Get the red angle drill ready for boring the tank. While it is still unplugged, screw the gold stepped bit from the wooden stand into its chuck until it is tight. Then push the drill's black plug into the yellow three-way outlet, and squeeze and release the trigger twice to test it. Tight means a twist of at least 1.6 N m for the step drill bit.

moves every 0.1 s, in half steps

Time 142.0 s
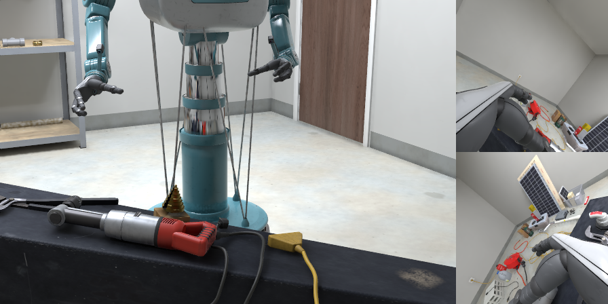C516 R414582679565517426425531442096t515488623i521606624m504606625e398517778 L527574741424521439438506579096t515512623i521394624m504394625e544521842

hold
R510500504497500503500t500506501i500494501m500494500 L497494486t500494501i500506501m500506500
R525502509496498507500t500511501i500489501m500488500 L495484463500502503500t500489501i500511501m500512500
R542504515491498511500t500510503i500494502m500495501 L494472439497504506500t500492501i500507501m500511500
R553502518490498515500t501530502i499482502m500489500 L491466425497504508500t500495500i500504500m500505500
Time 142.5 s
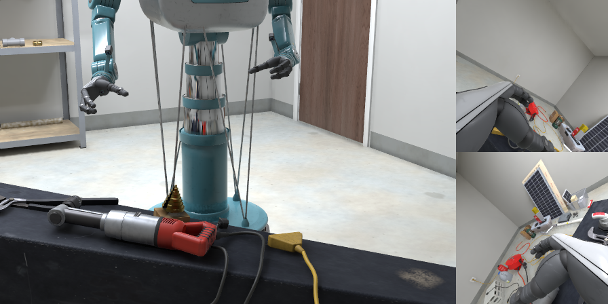C516 R420583681564518425424524440084t515499626i521597627m504598626e402519780 L526570732422518440440505580083t515502624i521404626m504405625e546523838

R560504522488498517500t500502499i500497499m500497499 L490462415497504508500t500493501i500504501m500502500
R563502522488496517500t500494498i500503498m500498499 L489460411498504507500t501472500i499518501m500508500
R565504524488496517500t500492499i500506499m500499500 L487460409498504507500t500497500i500501500m500501500
R563504522488496517500t500495499i500502499m500501500 L489460411498504507500t501483499i500510500m500507500
R563504522487496518500 L489460411497504508500t499514499i501492499m500497500
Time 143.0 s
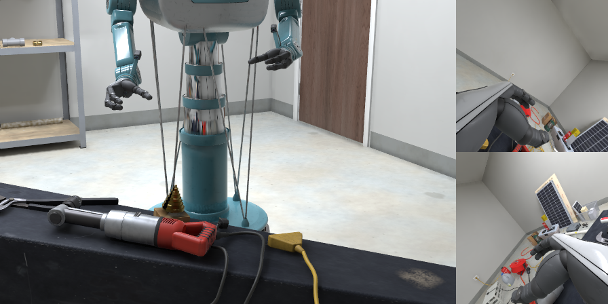C516 R437583687563520425423506436078t515501625i521594625m504593625e414521783 L523560709419511443442503582057t516485625i521415627m504411625e552528823

R563504522486496517500e528508498 L489460411497504508500
R558504519488498514500e514508492 L487460409497504508500i500492499
R545504518491498511500e507506490 L489460411497504506500
R530502510494498508500e504502493 L489460411497504506500
R514500506 L489460411498506507500
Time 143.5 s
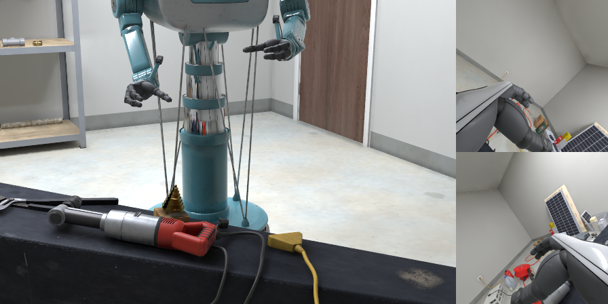C516 R448584691562521425424492435080t515499624i521594625m504594625e419523782 L520549686416503446446501584078t515500624i521407626m504407625e556529802

L489464419498504507500
L493470435499502504500
L494480459500502503500
hold
L500500497500500500500
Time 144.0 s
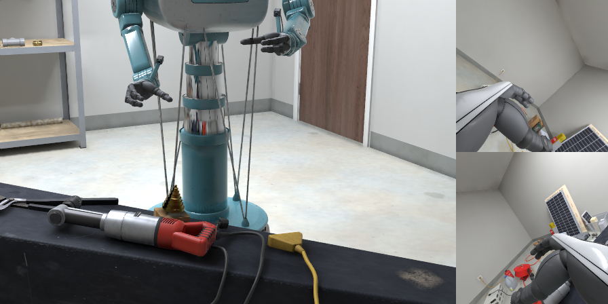C516 R449584691563521425424492435080t515499624i521594625m504594625e419523782 L518544674415500448448500585078t515500624i521407626m504407625e557527787

hold
hold
R500502500
R500508500 L500506500
R500516500e497514497 L500516500e501516499
R500526500e497526500 L500528500e508528500
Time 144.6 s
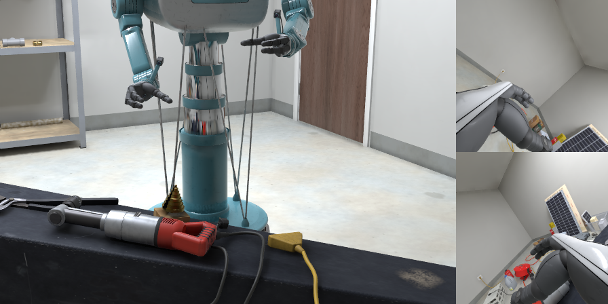C516 R448586691563521425424492435080t515499624i521594625m504594625e419524781 L518545674415500448448500585078t515500624i521407626m504407625e557528787

R500536500e499536501 L500538500e513540499
R500544500e501540496 L501544499e511542497
R500552500e502544490 L500552500e507544496
R499554499e502544487 L500554500e507544496
R499548499e500542492 L500550500501500501500e509544497
